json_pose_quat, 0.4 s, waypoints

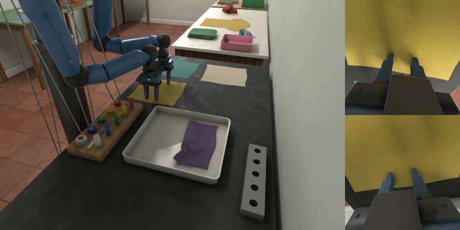R 310 84 13, 0 0 -100, 100 1 0, 40. L 309 269 13, 0 1 -100, -100 -1 0, 39. Base. Camera 710 -812 594, -25 78 -58, 95 31 0
{"right": {"position": [0.310, 0.084, 0.013], "rotation": [0.001, 0.703, 0.711, 0.000], "gripper": 0.040}, "left": {"position": [0.309, 0.269, 0.013], "rotation": [0.003, -0.712, 0.702, 0.002], "gripper": 0.039}, "base": [0.000, 0.000, 0.000]}

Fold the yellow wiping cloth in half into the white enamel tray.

{"right": {"position": [0.310, 0.084, 0.011], "gripper": 0.032}, "left": {"position": [0.310, 0.269, 0.011], "gripper": 0.032}}
